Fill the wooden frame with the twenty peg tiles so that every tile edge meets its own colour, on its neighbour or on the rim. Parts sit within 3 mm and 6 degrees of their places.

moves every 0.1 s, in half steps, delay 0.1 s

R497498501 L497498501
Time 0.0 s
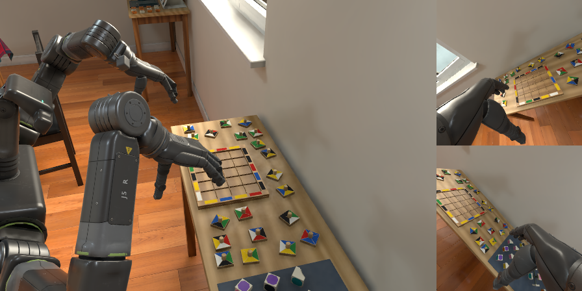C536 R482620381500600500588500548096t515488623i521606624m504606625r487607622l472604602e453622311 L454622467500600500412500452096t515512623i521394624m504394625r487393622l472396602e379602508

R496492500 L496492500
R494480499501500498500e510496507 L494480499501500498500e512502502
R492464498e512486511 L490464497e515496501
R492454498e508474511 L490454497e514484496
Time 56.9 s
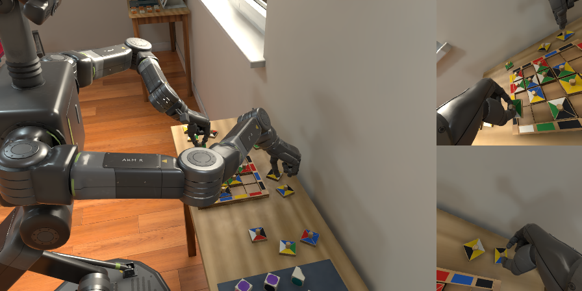C536 R549680457499600500600501501010t515529624i515565625m506543574r490540566l478539559e488620387 L481678496501600500415500447001t515464625i516442625m507456564r490459558l478458552e425620555

R506522489498506499500 L490522490499490502500e514512487
L496508495e506504494
hold
hold
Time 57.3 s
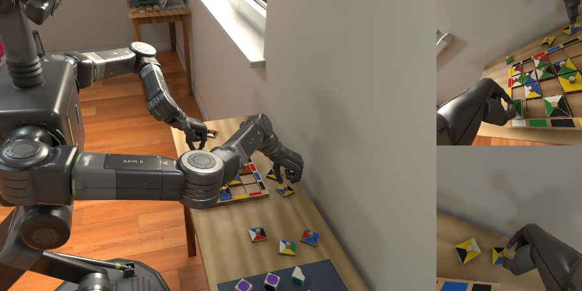C536 R550683456500600500600500496010t515529624i515565625m506543574r490540566l478539559e488622387 L479682495500600499419500441001t515464625i516442625m507456564r490459558l478458552e428623553

R499498497
hold
R499508497 L500506500502498501500
R498524499t501501500 L500516500502494501500
R498528499t500505500i500496500 L499520497500494500500
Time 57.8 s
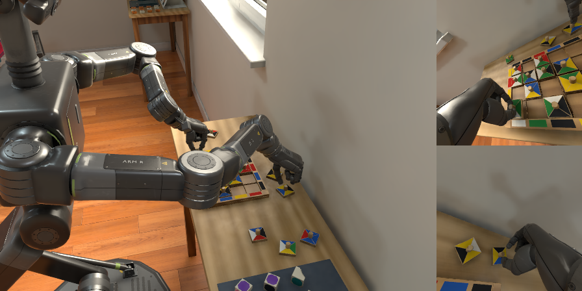C536 R550685456500600500600500497010t515529624i515565625m506543574r490540566l478539559e488622387 L480683495500600500420500441001t515464625i516442625m507456564r490459558l478458552e429624552

R498522499 L499520497t502492498i501508498r500499499
R498510499t500504500i500495500 L498514499t501496499i501503499
R496504498t500504500i500495500 L498508499t499500500i500499500r500501500
Rt500504500i500495500 Lt500501500r500501501
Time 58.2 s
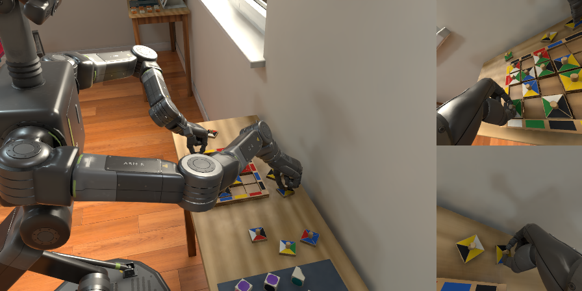C536 R550689456500600500600500497003t515534624i516561625m506543574r490540566l478539559e487625388 L480687495500600500421500439001t515464625i516441626m507456564r490458557l478458552e429626551

R499498497t500502500i500499500 Lt500502500i500499500
R499490497t501503499i501496499r500500499e502490501 L499490497t500503500i499498500
R499480497t501506497i502492497m500500497r500500497l501500497e504484497 L498480499t500504500i499496500
R489464499500494500500i501492497e506480485 L500466504501502498500t500506500i499495500m500501504r500500502l500501502
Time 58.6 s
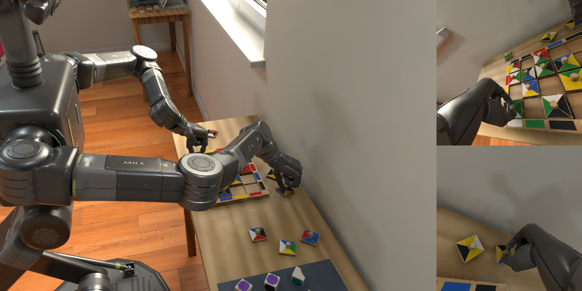C536 R550688456500600500600500497001t515535624i516559626m506543574r490540566l478539559e487625388 L480686495500600500421500439005t514467625i515439626m507456564r490459558l478458552e429626551

R475456500500486500500t500508498i501492498m501500497r500500497e506478472 L502456513501506498500m500500504r500502503l501503503
R456452502500474500500m501500497r500500497l501501498e507474454 L506460528500514500500t500502500m500500504r500501506l500501503
R433458503502462501500m500500497l501501498e506478442 L510476541500522500500
R413468506502450501500t501508498m500500497r500500497l500500498e503484436 L513490557500526500500m500500502l500500502
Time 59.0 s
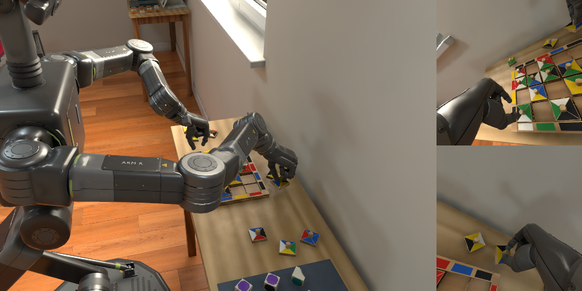C536 R544680456500600500599500510000t515535624i516558626m507543570r490540562l479540556e489620382 L481679499500600500417500445012t514472625i515434626m507456569r490460563l478460555e425622555

R400476508500440500500m500500497l500500498e498486436 L517496566500530500500m499500502r500500502
R392486506500436500500e496492439 L517498570500534500500m499500502l500500502
R390494507499436502500m500501497r500501498l500501498e495498450 L519498571501534498500m500500502l500500502
R390500507499434502500e495498459 L519498571501534498500m500500502
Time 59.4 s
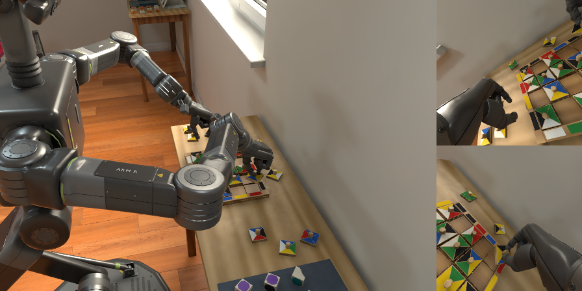C536 R523676458501600500586499551000t515536624i516558626m507544566r490540559l479540553e489617369 L484679513500600500406500465012t514472625i515434626m506456571r490460566l478460558e411617563

R392500508501434503500e495496468 L520496569500534500500m500500502
R397500506501438503500r500502499e495496475 L517496566500534500500m500500502l501500501
R404498506502442501500e497494485 L515496562501532498500m500500502
R418504504502452501500 L513502552501526498500
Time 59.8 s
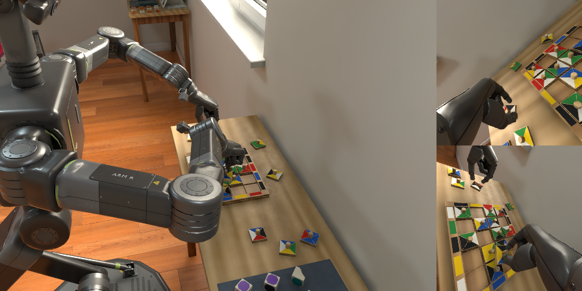C536 R501676460500600500555500584001t515536624i516558626m507545565r490542558l478541552e488616361 L488679528500600500401500489012t514472625i515434626m506457573r490460566l479461559e399614566

R435512504499462502500 L510506541500520500500
R453522502499472502500 L506514526500514500500
R472528501500482500500 L503524515500508500500
R487522500502492501500 L501522507500504500500
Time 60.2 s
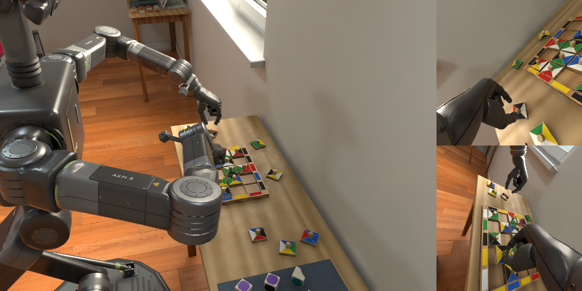C536 R488680461500600500532500595001t515536624i516558626m507545565r490542557l478541552e487616360 L491681536500600500400500502012t514472625i515434626m506457574r490460566l479461559e396613567

R494510499
hold
hold
R499508497500502500500 L497512496
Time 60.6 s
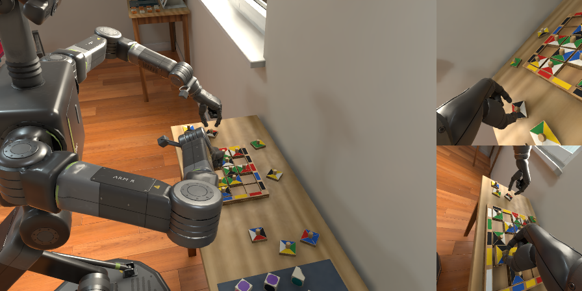C536 R487682461500600500529500596001t515536624i516558626m507545565r490542557l478541552e487619360 L491683537500600500400500503012t514472625i515434626m506457574r490460566l479461559e396614567

R501518498 L497528496t501495500i501505500
R501522498 L499530497t501493500i501507500
R501518498t501505499i500494498 L501518498i501507500
R499512497t500502499i500498499 L499508497t500494500i501507500
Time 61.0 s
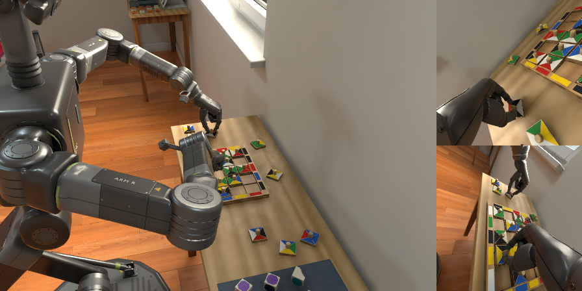C536 R488686461500600500530500595001t515536624i516558626m507545565r490542557l478541552e487621360 L491689537500600500400500503004t515467625i516439626m506457574r490460566l479461559e397615567

R496506498t500499500i500501500 Lt500494500i501507500
Rt500499500i500502500 Lt500496498i500505498
R499498497t500498500i500502500 L498496499t501492497i501509496m500500497r500499498l500500498
R501488498t500498500i500502500 L498488499r500500497
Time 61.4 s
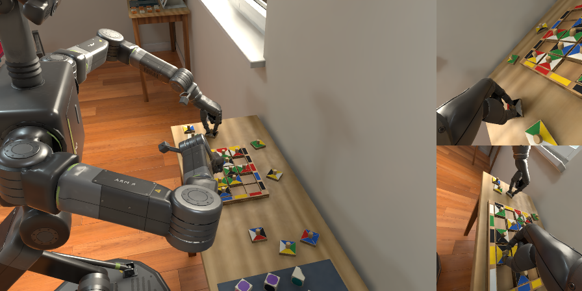C536 R487687461500600500530500595003t515534625i516560626m507545565r490542557l478541552e487622361 L491689537500600500400500503001t515465625i516442626m506457574r490460566l479461559e397616566

R502476496t500495500i499506500m500500502r500499501l500500501 L499476497t501489497i502509497m500500497l500500497
R508462486500498500500i499505500m500501503r500500503 L505460487501496498500t501490497m500500497r500500497
R519454469500492500500m500501504r500500504l500498505e499458472 L512452473501492498500m500500497r500500497l500500498e515486497
R534464448500484500500m500499506r500499503e491458452 L526452451500484500500m500500497r500500497l500499498e540488492
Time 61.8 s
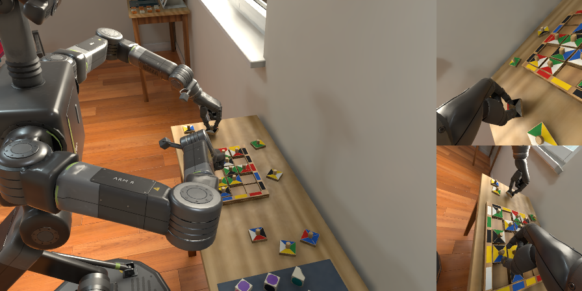C536 R489682459500600500529500596011t515529624i515565626m507545567r490542559l478541553e487619359 L492684536501600500400501501000t515464625i517442626m506456570r491460562l479460556e397615567

R551482430500478500500r500500502l500500503e485470440 L536460433502476501500e563496484
R565496412500474500500m500499504r500500502l501500502 L544472417502472501500i501510497m500500497r499499498l500499498e584504474
R573498401500470500500 L551480409500468500500e599508462
R576498395500468500500m499500502r499500502l500500502 L552488403500466500500e608510451
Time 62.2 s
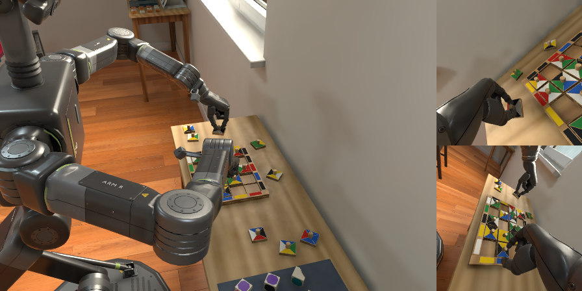C536 R501679444500600500513500599011t515529624i515566626m507544573r490542563l479539558e484613347 L500677521500600500401500484000t515464625i516442626m506456566r490460559l478459554e409614564

R572498398500466500500l500500502 L552494403500464500500m500499498r500499499l500500499e610512438
R567498404500468500500r500500502l500500501 L548496410500466500500e602512432
R562498413500470500500r500499501 L543498419500470500500e589510432
R550502427500476500500r500499501 L534506432501476498500e572512437
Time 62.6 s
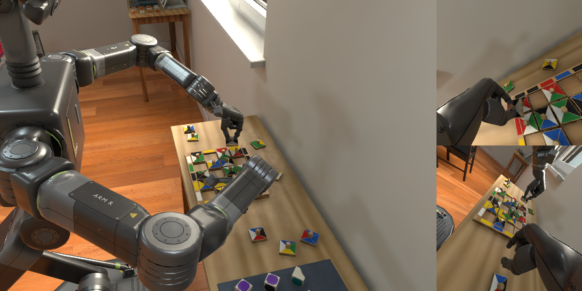C536 R516679423500600500491500600011t515529624i515566626m506544574r490542565l478539560e479615337 L511676502500600500408500460001t515464625i516442626m507455564r490459558l478459553e431616551

R538506445500482500500r500499501 L525514448501482498500
R525518466498488499500 L515524467500488500500
R515524481499492497500 L509528482500492500500
R505518491 L504520493
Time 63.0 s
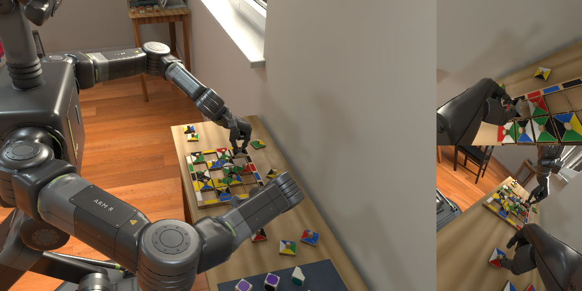C536 R524682412500600500479500598011t515529624i515566626m506544574r490540566l478539560e478619337 L516680492500600500414500449001t515464625i516442626m507455564r490459558l478459553e443619540

R499506497500498500500
R497498501
hold
hold
hold
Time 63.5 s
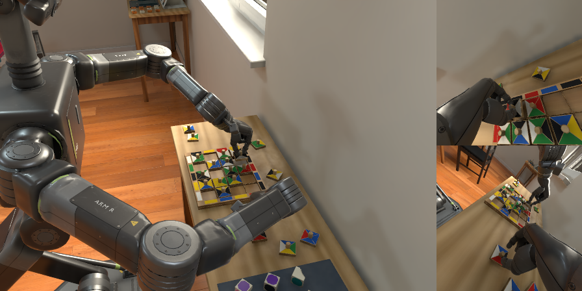C536 R525683411500600500477500597011t515529624i515566626m506544574r490540566l478539560e478620337 L517682491500600500414500448001t515464625i516442626m507455564r490459558l478459553e445621539

R498498504 L496498503
R497498505 L497498505
hold
hold
hold
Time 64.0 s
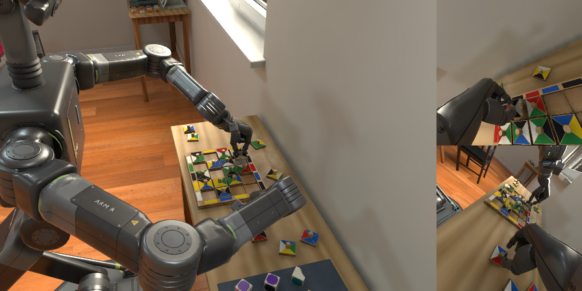C536 R525684412500600500477500597011t515529624i515566626m506544574r490540566l478539560e478620338 L516682492500600500414500448001t515464625i516442626m507455564r490459558l478459553e444621539

R497512501 L498510499500498500500
R497526501t500503500i500495500 L498520499498496499500
R499528502t500505500i500493500 L498522499
R499518502t500505500i501493500 L500516500t502493498i501508498r500499499
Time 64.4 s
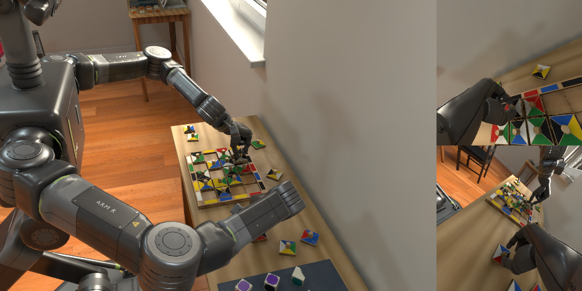C536 R524687412500600500477500597008t515530624i515564626m506544574r490540566l478539560e478622338 L516685492500600500415500447001t515464625i516442626m507455564r490459558l478459553e444622538

R497510501t500505500i501493500 L498512499t500498499i500503499r500499500
Rt500505500i501493500 L497508501t500501500i500499500r500501500
Rt500502500i500496499 Lt500501500r500501500
R500496500t501506498i501492497m500500499r500500499l501500499 L499496502t500501500i500498500
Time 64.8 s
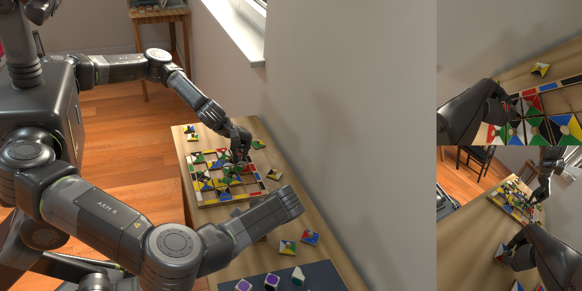C536 R524689412500600500477500597002t515534625i516558627m506544574r490540566l478539560e478623339 L517688491500600500415500447003t515466625i516441626m507455564r490459558l478459553e444624538

R500488500t501508497i501491496m501500497r500500497l501500497 L499486502t500502500i500497500
R498474504t501510497i502490497 L499476502t500505500i499494500m500500502r500500502l500500501
R497460514m500500497r500500497l501500497 L502462508500502500500t500506500m500502504r500501504l500500503e500476504
R497454532m500500497r500500497 L510456519500504500500t500504500m500501503l500500503e497470510
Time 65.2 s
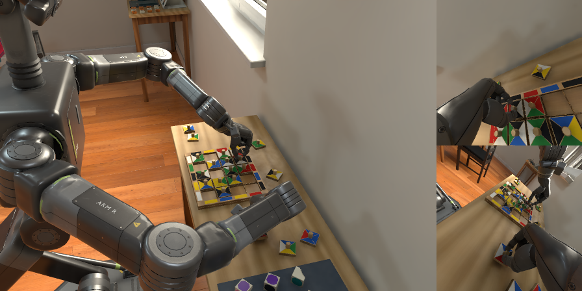C536 R525686412500600500477500597001t515534625i516557626m507544571r490540563l479539557e478622338 L517685492500600500415500447008t515469625i516437626m507455565r490459559l478459553e444623538

R498454560m500500497l500500498 L521464536500508500500i500499499m500502505r500502503l500500503
R499462583m500500497r500500497l500500498 L530484550500510500500i500500499r500500502l501502503
R499470604498498499500e533486574 L539492564500512500500m500501504r500500502l501502503
R498480614m500500497r500501498l500501498e533488588 L543496568500514500500r500500502l501501503
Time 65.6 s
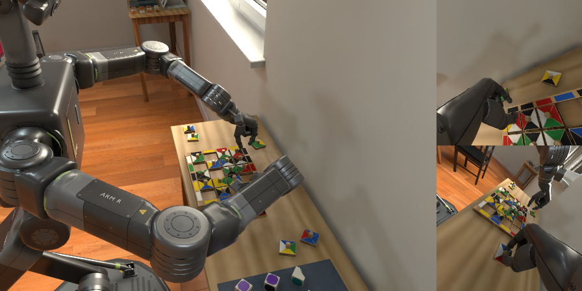C536 R525678426500600500477500597001t515534625i516557626m506544568r490540560l479539554e482619345 L522679500500600500412500452011t515472625i516435625m507458571r490460563l478460557e442618541

R498488614500498500500e528494592 L542496570501516498500m500499502r500500502
R496496605e522502591 L537498563501514498500
R498506585501498498500m500501499r500501499l500501499e513508577 L530502550500510500500r500499501
R497512564e507510563 L523506537500508500500m500499501
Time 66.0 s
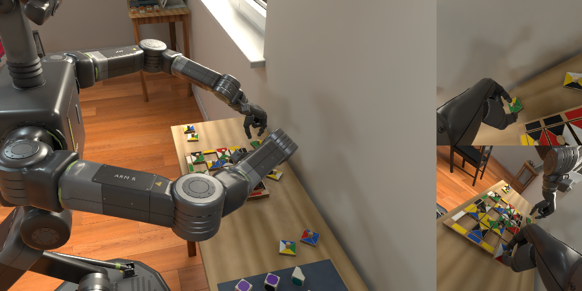C536 R525677449499600499476500597001t515534625i516557626m506544565r490541558l479540553e488618363 L531679514500600500408500461011t515472625i516435625m507457573r490460565l479461560e440618544

R497524539 L515520524501506498500
R499526522 L509524514501504498500
R498520508 L503516504
hold
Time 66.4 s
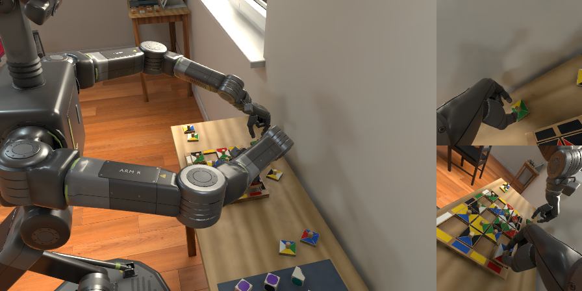C536 R525682458500600500475500597001t515534625i516557626m506545565r490542558l478541552e489620373 L534683519500600500406500465012t515472625i516435625m507457574r490460566l479461560e440619544

hold
L496498498
hold
hold
R499498497 L499498497
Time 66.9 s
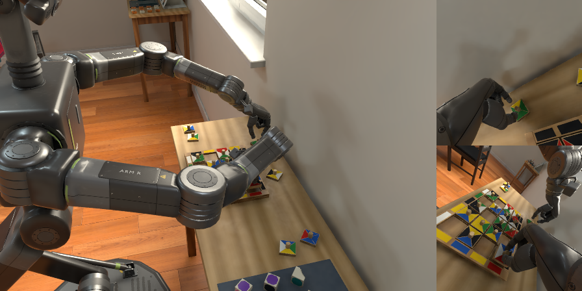C536 R524682458500600500475500597001t515534625i516557626m506545565r490542558l478541552e489621373 L534684519500600500406500465012t515472625i516435625m507456574r490460566l479461560e440620543

hold
hold
Rt502509498r499501500
hold
hold
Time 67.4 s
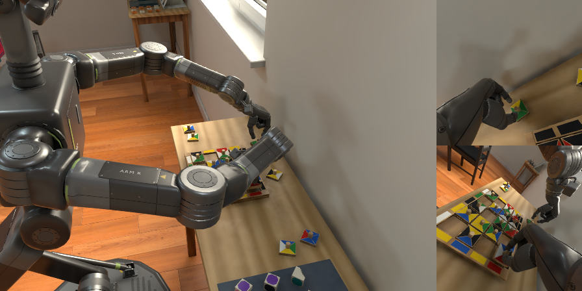C536 R525682458500600500475500597001t515534625i516557626m506545565r490542558l478541552e489621373 L534684519500600500406500465012t515472625i516435625m507456574r490460566l479461560e440620543

R498508499500502500500 L499512497
R498518499500504500500 L499526497t500496500i500502500
R498522499 L498528499t500494500i500504500
R498518499t501507498i500493498 L498518499t500494500i500504500
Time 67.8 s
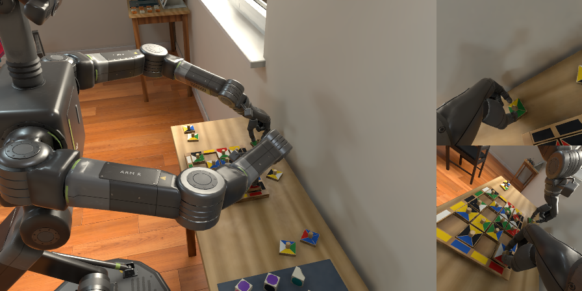C536 R525685458500600500477500597001t515534625i516557626m506545565r490542558l478541552e488622374 L534688519500600500406500465009t515470625i516436625m507456574r490460566l479461560e440621543

R498510499t500502499i500497499 L497508496t500494500i500505500
R498506499t500499500i500501500 L497502496t500494500i500505500
Rt500499500 Lt500494499i501505500
R498498499t500499500i500502500 L498496499t500497499i500503499
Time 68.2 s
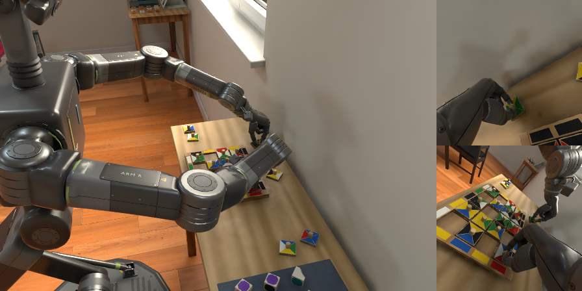C536 R525687458500600500477500597004t515533625i516558626m506545565r490542558l478541552e488624374 L534690518500600500406500465001t515464625i515440626m507456574r490460566l479461560e441623542

R498486499t500498500i500502500 L498488499t501493497i501507497m500500498r500500498l500500498
R499476497500502500500t500495500i499507500m500500501r500499501l500500501 L496476498m500500497r500500497
R505462487500510500500t500494499i499507499m500498504r500500502 L489460492t500491498i501508498m500500497l501500497
R513456475500520500500t500497499m500499504r501497504l501498505e503468470 L475452482500504500500m500500497r500500497e489474517
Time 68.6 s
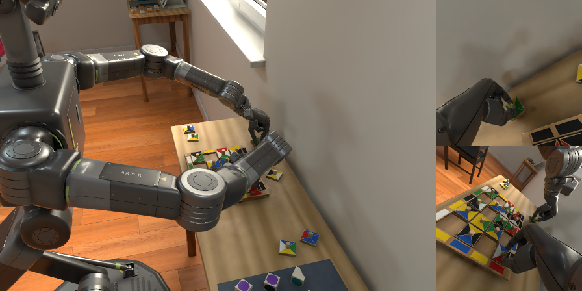C536 R525685458500600500478500598009t515529625i516563626m506545565r490542558l478541552e488623374 L534687518500600500406500465000t515464624i516441625m507456572r490460563l479461558e440622543

R527464458500534500500m500498505r501497504e499468454 L455452469500506500500m500500497r500500497l501500498e481472524
R540480442500546500500t500501500m500499504r500498504l500500503e494476443 L437460460500508500500t501492497m500500497r500500497l500500498e472478528
R549494429500558500500i500499500m500499503l500500503e491478436 L423472450500508500500e467488528
R557496419501568498500i500499500m500500502r500500502l500500502e489472435 L413480442499510502500m500500497r500499498l500500498e471492525
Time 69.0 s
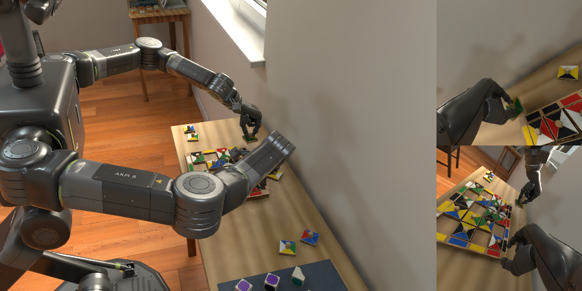C536 R532679448500600499506501600011t515528624i515566625m507542571r490539563l478540557e488617364 L524678512501600500405501469000t515463625i516440626m507456568r491460560l479461555e436617548

R557498415501570498500m500501502e488470442 L410488439499510502500e473496522
R558496416502570501500r500501501l500500501e489468453 L410494439499512502500e474500518
R559496418500572500500r500501501 L410498439500512500500m500499498r499499499l500499499e482504513
R557498419500572500500m500501501r500501501 L411500441500510500500e486506509
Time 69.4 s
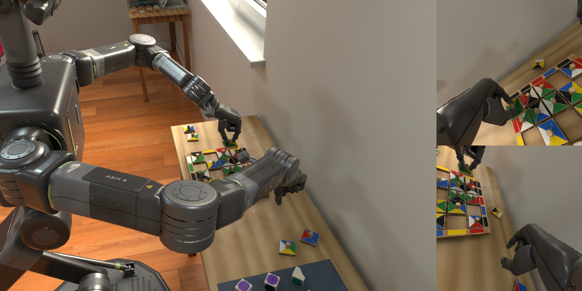C536 R544679430500600500554500584011t515528624i515565625m507543573r490540565l478539559e486611352 L505676499501600500403501477000t515463624i516441626m507456566r491459559l479461554e430616553

R553498422500566500500 L414500445499510502500e491506504
R549498429500560500500 L423500450499510502500e498504499
R541504440500552500500 L437508457499508502500
R533508454498540499500 L450516467499506502500
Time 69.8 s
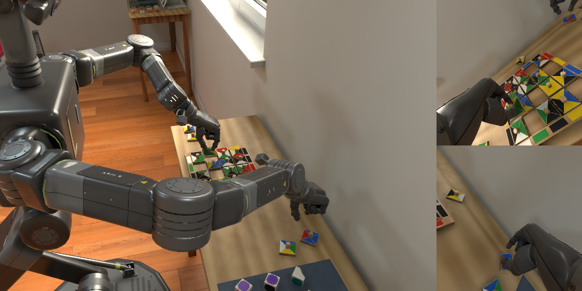C536 R556679415500600500586500551011t515528624i515565625m507544574r490540566l478539559e484605348 L488676488501600500401501484001t515463624i516441626m507455564r490458558l478460553e427617554

R520518470498526499500 L466524479
R510524485500516500500 L480528487500502500500
R504518493 L489518494500502500500
L496506498
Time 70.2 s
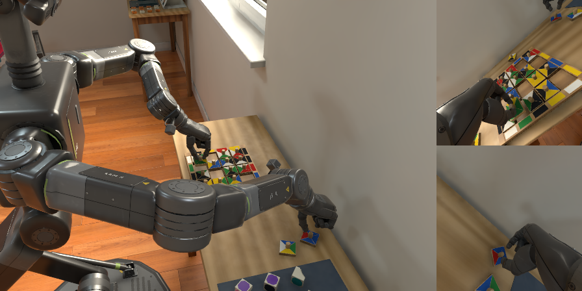C536 R560683409499600500594500535011t515528624i515565625m507544574r490540566l478539559e484606348 L482682483500600500401500486001t515463624i516441626m507455564r490458558l478460553e428621553

hold
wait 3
R497498501
R496498503 L499496502
hold
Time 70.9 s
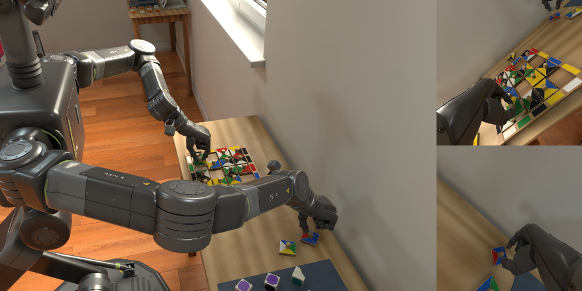C536 R560684409500600500594500535011t515528624i515565625m507544574r490540566l478539559e484607349 L482682483500600500401500487001t515463624i516441626m507455564r490458558l478460553e428621553

hold
hold
R498512499 L497508501
R498526499t500502500i500497500 L497518501t502493498r500499499l500499499
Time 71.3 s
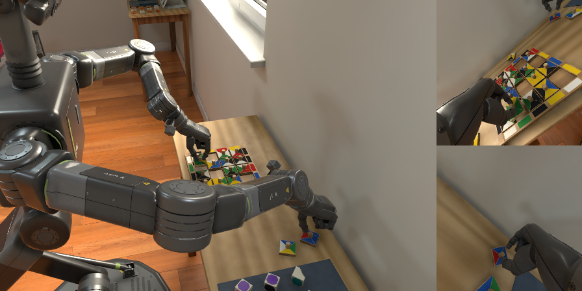C536 R560684409500600500594500535011t515528624i515565625m507544574r490540566l478539559e484607349 L482682484500600500401500487001t515463624i516441626m507455564r490458558l478460553e428621553

R497528501t500504500i500495500 L497522501
R499518502t500504500i500495500 L496520498t501495499i501506498
Rt500504500i501494500 L496514498t499498499i500502499l500501500
R498502499t500504500i501495500 L498506499t499500500i500499500r500501501l500501501
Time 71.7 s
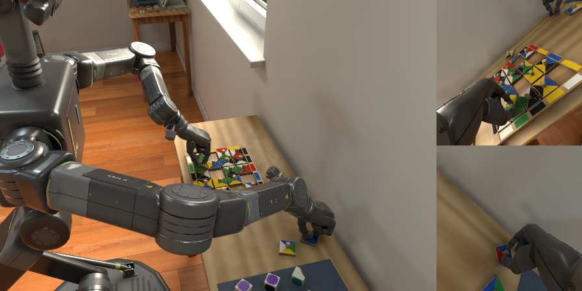C536 R560689409499600500594500535005t515532624i515561626m507544574r490540566l478539559e485610350 L482687484500600500401500487001t516464625i516441626m507455564r490458557l478459552e427624553

Rt500504500i501494500 Lt500501500i500498500
R498496499t500501499i500498499 Lt500502500i500498500
R498486499t501505498i501493497m500500498r500500499l501500499 L497488501t500502500i500498500
R496476503t501507498i501493497m500500497r500500497l501500497 L496476503t500506500i499495500m500500502r500500501l501500501
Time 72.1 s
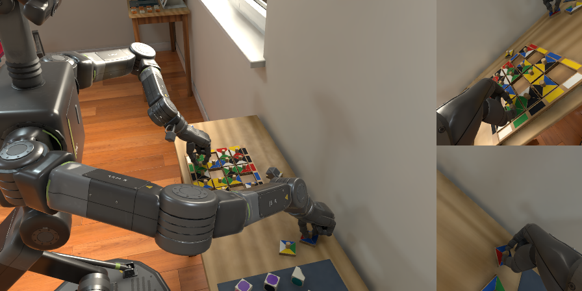C536 R560689409500600500594500535003t515533624i516557626m507544574r490540566l478539559e485610350 L482687484500600500401500487004t515466625i516438626m507455564r490459558l478460553e427624553

R491462513498506499500m500500497 L495462513500508500500i499496500m500501505r500501504l501501503e485470515
R481454526498512499500m500500497r500500497l501500497 L492456528500518500500m499500504r500501504l501501504
R467452550500520500500m500500497r500500497l500500498 L488466552500534500500m499501506r500501504l500501504
R454460569500528500500m500500497l500500498e509470534 L481484569500548500500i500501500m500501505r500500504l500500503
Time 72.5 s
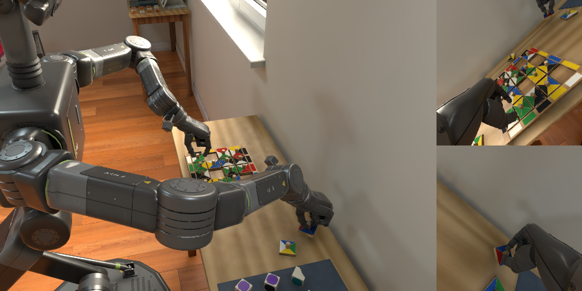C536 R558682413500600500596500530002t515534624i516557625m507544570r490540562l479539556e485606350 L481680487500600500400500496011t515471625i515434626m506456568r490460562l479461556e424619556

R450470577500530500500m500500497r500500497l500500498e514474550 L480494580500554500500m500501504r500500502
R450482577500530500500e514484559 L480496580500554500500m500500502r500500502l501500501e403462534
R452490574500530500500m500500497r500501498l500501498e514492564 L482498576500554500500l501500501
R455494567500528500500e512494567 L486496569498550499500m500500501
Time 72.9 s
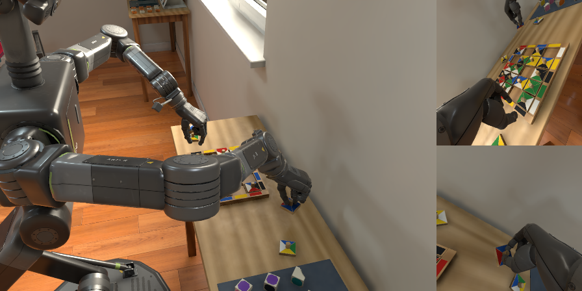C536 R547676429500600500600500508002t515534624i516557625m507544567r491540559l479539554e487601359 L477679504499600500406499533010t515471625i515435626m506457573r490460565l479461559e402612566

R458498562500528500500 L486498565500546500500
R457498563500528500500r499501499l500501499 L484498564500546500500
R456498565500528500500 L483498566500550500500
R455498567500528500500 L482498568500552500500
